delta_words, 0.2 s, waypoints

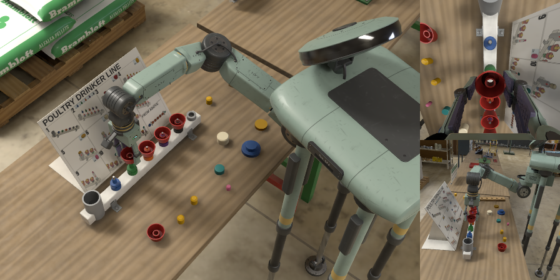R -250 1383 1005, 0 100 0, -77 0 63, 52. Base. Camera 1528, 0 79 61, 100 0 0

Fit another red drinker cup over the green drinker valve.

R left 1 down 9 tipaway 0 close 9 B500500500
